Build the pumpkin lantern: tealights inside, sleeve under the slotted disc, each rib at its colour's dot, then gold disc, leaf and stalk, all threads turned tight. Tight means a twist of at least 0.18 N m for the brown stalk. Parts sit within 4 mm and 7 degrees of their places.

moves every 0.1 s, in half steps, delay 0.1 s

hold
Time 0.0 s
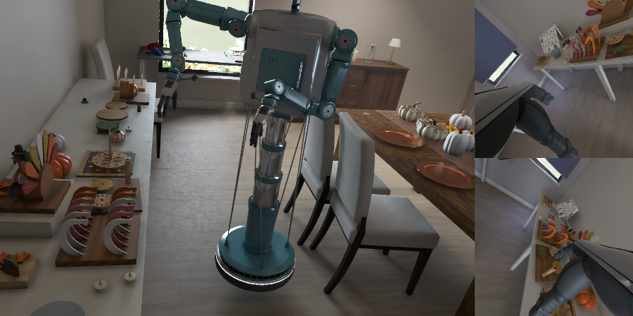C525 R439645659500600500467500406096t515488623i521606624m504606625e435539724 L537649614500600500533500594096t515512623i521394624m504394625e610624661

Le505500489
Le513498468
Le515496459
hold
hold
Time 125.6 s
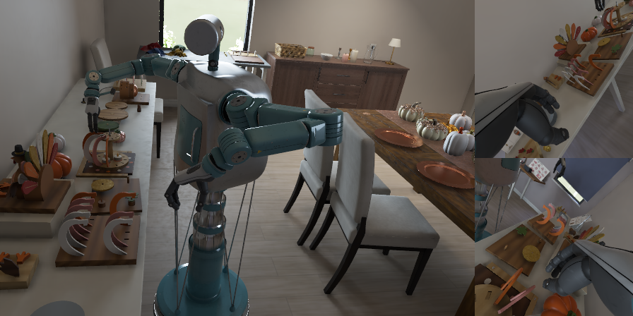C525 R363668638502600496514496401012t514533625i524561626m506561625e409608706 L481639463500600500600500490042t515482624i524424626m507425625e568584490

R556484383499500498500e473534468
R556488383501500496500e466542456
R556490383e461548444
R556492385501498496500e460552433
R556492385e459550423
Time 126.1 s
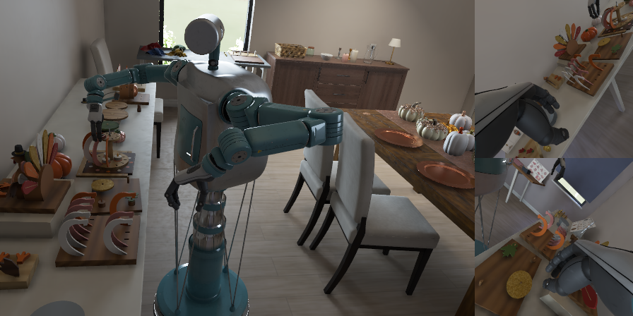C525 R377664607504600498514497401012t514533625i524561626m506561625e400620693 L481639463500600500600500490042t515482624i524424626m507425625e568584490

R556494383501500498500e459546412
R556496383501500498500
R556498383
R556500385501500498500
R556502385501500498500
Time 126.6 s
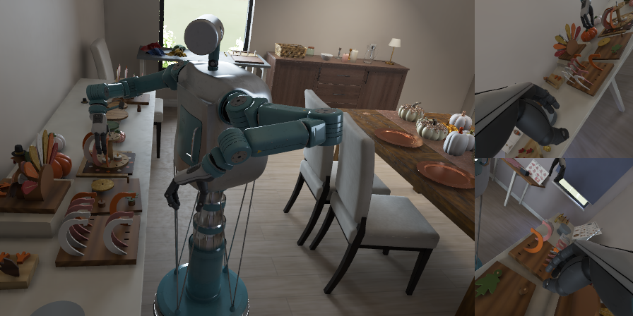C525 R391663577506600499515498401012t514533625i524561626m506561625e390631667 L481639463500600500600500490042t515482624i524424626m507425625e568584490

R556502385501498498500
R556504383501498498500
R556506383
R556510385501500498500
R556512385501500498500
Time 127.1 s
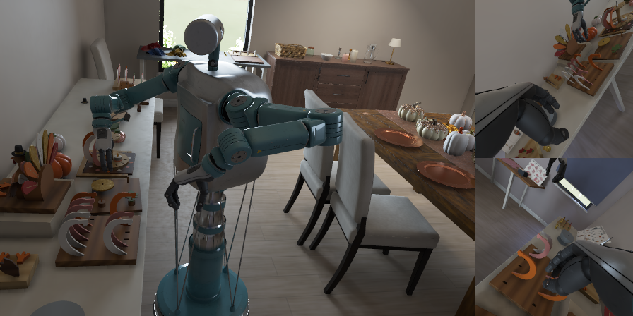C525 R407665543508600501516499401012t514533625i524561626m506561625e391635635 L481639463500600500600500490042t515482624i524424626m507425625e568584490

R556518385
R555522386500500500500
R551534394
R544542406e545486419
R528548441498500499500e526484451
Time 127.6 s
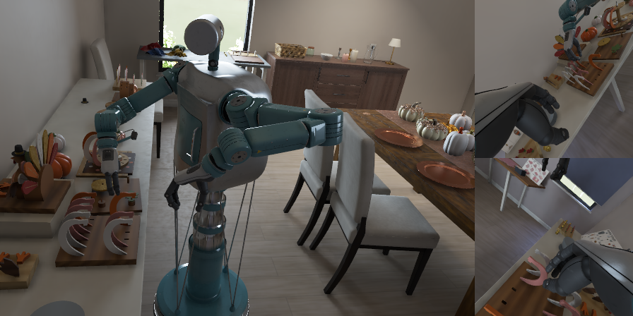C525 R419670517509600502517501401012t514533625i524561626m506561625e402633608 L481639463500600500600500490042t515482624i524424626m507425625e568584490

R509544473e510490480
R500530494e503500497
R498512499e499500502
Re498500501
hold
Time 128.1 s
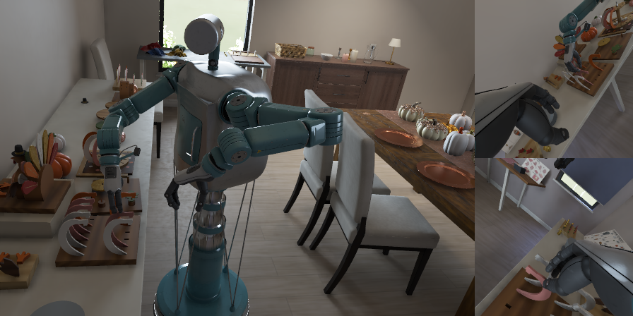C525 R422678511509600501517500401012t514533625i524561626m506561625e403632605 L481639463500600500600500490042t515482624i524424626m507425625e568584490

hold
hold
hold
R500512500e499496498
R498526499e497492497
R498530499502500501500e499494496
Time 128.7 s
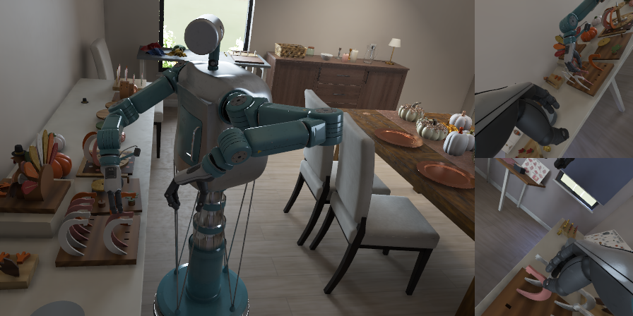C525 R422679511509600501516500401012t514533625i524561626m506561625e403631605 L481639463500600500600500490042t515482624i524424626m507425625e568584490

R500526500e501498496
R500516500e501500498
hold
hold
hold
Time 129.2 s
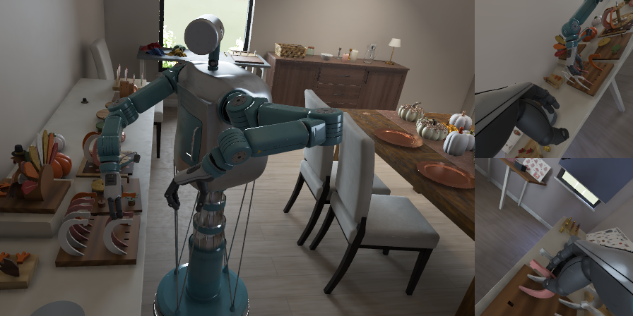C525 R421684511509600502517501401012t514533625i524561626m506561625e403631605 L481639463500600500600500490042t515482624i524424626m507425625e568584490

hold
hold
Rt501507500i500493500m500495500
hold
Rt500507500i500492499m500494500
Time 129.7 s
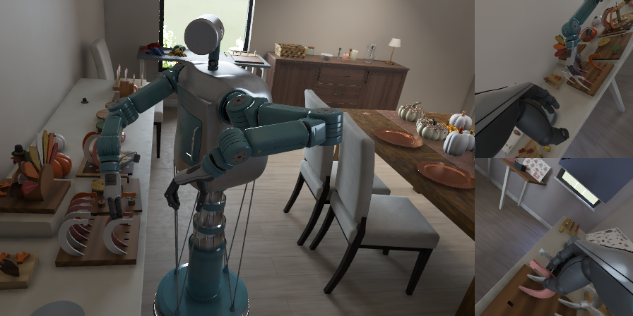C525 R421684511509600502517501401004t515538625i524556626m506557626e403631605 L481639463500600500600500490042t515482624i524424626m507425625e568584490

Rt500503500i500497499m500494500
Rt500504499i499497499m500499499
Rt501509497i499495498m500499498
Rt501513495i499494498m500497497
Rt501514495i498493497m499495497
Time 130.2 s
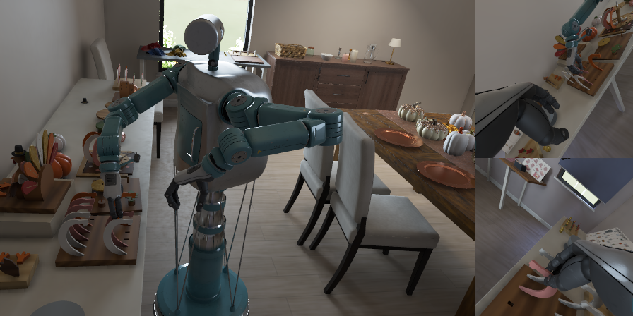C525 R421684511509600502517501401001t515539625i525554626m507556625e403631605 L481639463500600500600500490042t515482624i524424626m507425625e568584490

R501494498t501513496
R499486498e494486498
R498484499m500495498e492484500
Re494490500
hold
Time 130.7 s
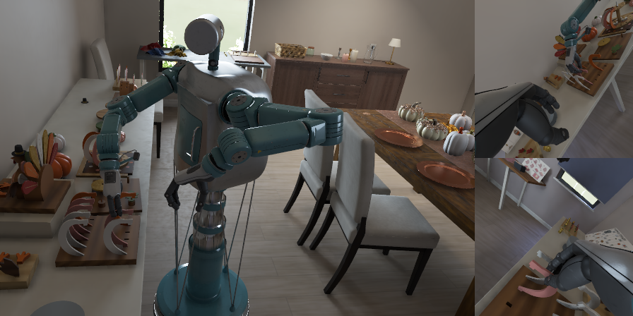C525 R421682511509600502516501401000t514540625i524554626m506556625e401629605 L481639463500600500600500490042t515482624i524424626m507425625e568584490

hold
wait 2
R498474499e488474499
R494444498e480454497
R490408497e476442496
R490386499e478438498
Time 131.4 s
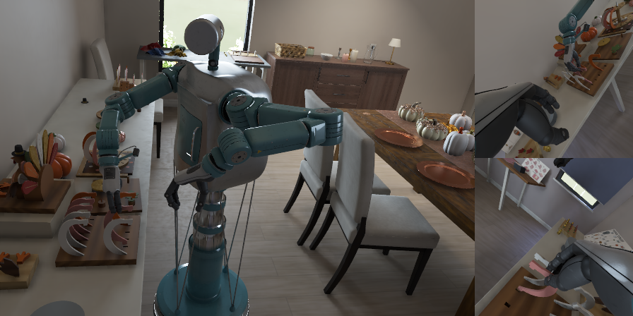C525 R420674511509600502517501401000t514540625i524554626m506556625e398621604 L481639463500600500600500490042t515482624i524424626m507425625e568584490

R487378509e476436506
R487384525
R484404560500502500500
R480422592500506500500
R477442616500508500500
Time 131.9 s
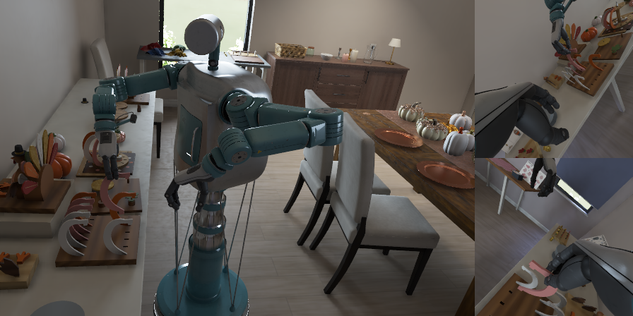C525 R416644522509600501515500401000t514540625i524554626m506556625e389608614 L481639463500600500600501490042t515482624i524424626m507425625e568584490

R477456626499510502500
R476466628499510502500
R474472630500512500500
R469476630500512500500
R467480630502512501500t503512495i499493498
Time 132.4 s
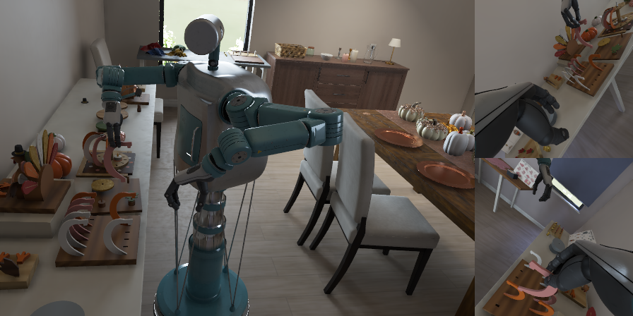C525 R411635552507600499506499400000t514540625i524554626m506556625e381606646 L481639463499600500600501490042t515482624i524424626m507425625e568584490

R465484629501512502500
R461486628501512502500
R457488629500512500500
R455490629500512500500
R449492627501512502500
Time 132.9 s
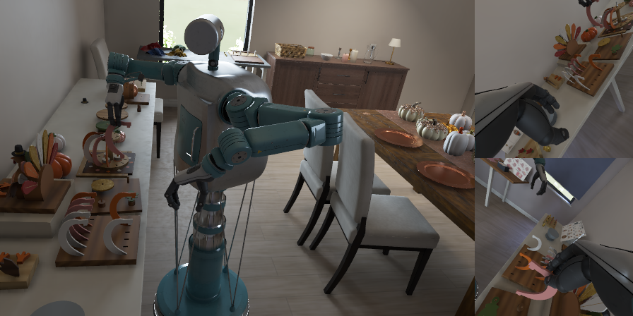C525 R402631585505600497495498400000t515539624i524554626m506556625e389603683 L481639463499600500600501490042t515482624i524424626m507425625e568584490

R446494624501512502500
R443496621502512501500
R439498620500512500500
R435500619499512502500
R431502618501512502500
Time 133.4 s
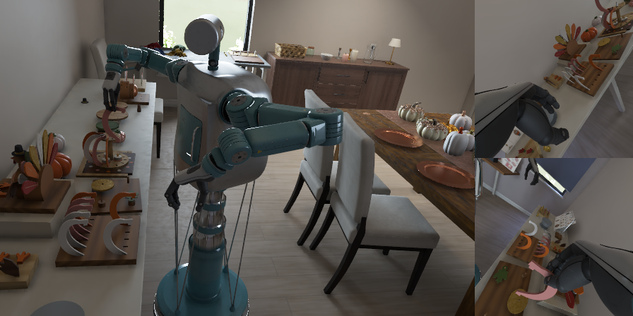C525 R388630617503600497484497401000t515539624i524554626m506556625e415596710 L481639463499600500600501490042t515482624i524424626m507425625e568584490

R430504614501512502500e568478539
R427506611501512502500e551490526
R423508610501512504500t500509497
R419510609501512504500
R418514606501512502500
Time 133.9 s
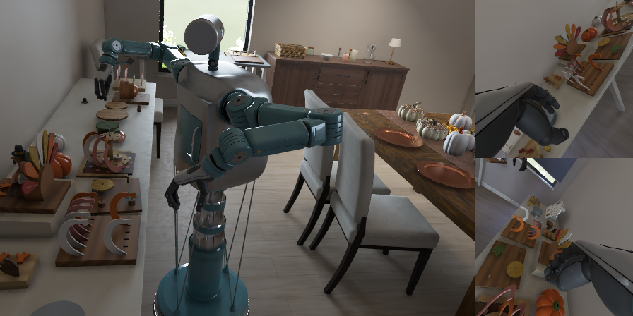C525 R369631647501600496473496404000t515545623i524552625m506552624e428592717 L481639463499600500600501490042t515482624i524424626m507425625e568584490

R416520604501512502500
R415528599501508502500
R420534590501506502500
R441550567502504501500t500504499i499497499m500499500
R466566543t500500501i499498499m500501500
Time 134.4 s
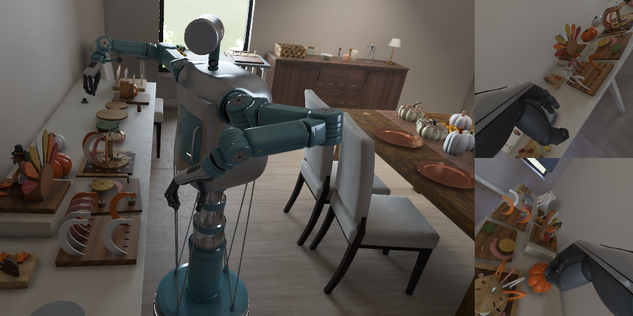C525 R347639674499600496465496406000t515545623i524552625m506553624e422594715 L481639463500600500600500490042t515482624i524424626m507425625e568584490

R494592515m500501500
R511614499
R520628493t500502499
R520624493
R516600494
